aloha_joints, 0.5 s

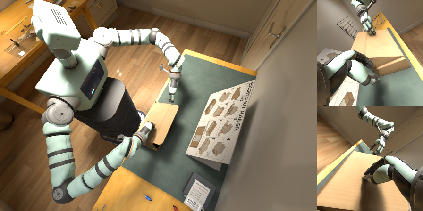R joints 50 71 -36 119 115 -57 -7, 449 -142 987, 9 25 -96, 32 91 26, 0, tips 13 36 104, 18 44 105, 4 41 105. L joints 68 49 -45 97 118 -77 -1, 504 67 982, -4 -12 -99, -22 97 -11, 36, tips 13 -16 104, 18 -64 105, 3 -64 105. Torso joints 233. Base. Camera 601 -324 1734, -18 38 -91, 96 28 -7
[1.178, 0.854, -0.792, 1.691, 2.053, -1.352, -0.022, 0.44, 0.013, -0.016, 0.104, 0.018, -0.064, 0.105, 0.003, -0.064, 0.105, 0.864, 1.233, -0.636, 2.075, 2.000, -0.991, -0.122, 0.00, 0.013, 0.036, 0.104, 0.018, 0.044, 0.105, 0.004, 0.041, 0.105, 0.233, 0.000, 0.000, 0.000]

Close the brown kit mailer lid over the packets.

[1.005, 0.948, -0.712, 1.969, 1.792, -1.108, 0.088, 0.62, 0.013, -0.008, 0.104, 0.018, -0.070, 0.105, 0.003, -0.070, 0.105, 0.791, 1.153, -0.668, 1.982, 1.945, -0.962, -0.245, 0.00, 0.013, 0.039, 0.103, 0.017, 0.042, 0.104, 0.004, 0.040, 0.104, 0.233, 0.000, 0.000, 0.000]
